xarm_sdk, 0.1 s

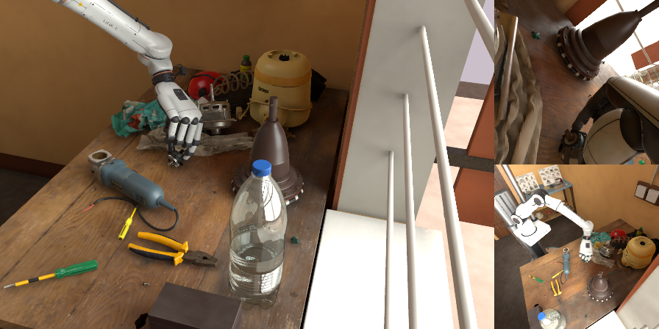R 700 114 800, -22 -21 -95, 69 -73 0, 17, tips 21 40 177, 21 94 178, 9 63 95, -14 59 85, -30 57 77. Base. Camera 711 -999 1511, 14 81 -56, 99 -15 3
arm.set_servo_cartesian([700.4, 114.0, 800.1, -179.9, 17.7, 43.4])
arm.set_gripper_position(106)
arm.move_thumb(21.3, 39.8, 176.9)
arm.move_index(21.4, 93.6, 178.2)
arm.move_middle(9.5, 62.8, 95.0)
arm.move_ring(-14.0, 58.8, 84.9)
arm.move_little(-30.3, 57.2, 77.1)
base.move(0.0, 0.0, 0.0)

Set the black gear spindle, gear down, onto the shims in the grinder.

arm.set_servo_cartesian([696.7, 110.7, 801.4, -179.9, 21.0, 43.4])
arm.set_gripper_position(12)
arm.move_thumb(21.8, 45.1, 175.9)
arm.move_index(21.7, 88.5, 177.2)
arm.move_middle(9.5, 62.8, 94.0)
arm.move_ring(-14.1, 59.6, 83.9)
arm.move_little(-29.8, 56.9, 77.4)
base.move(0.1, 0.1, 0.0)
